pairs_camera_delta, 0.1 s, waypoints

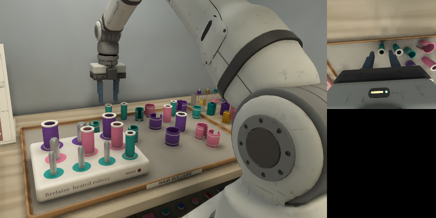R -194 -38 867, -7 93 35, 86 -12 50, 41. Camera 376, 7 -93 -35

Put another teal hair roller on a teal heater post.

position x=-2 y=+28 z=+10 rotation rx=+0.3 ry=+0.4 rz=+0.1
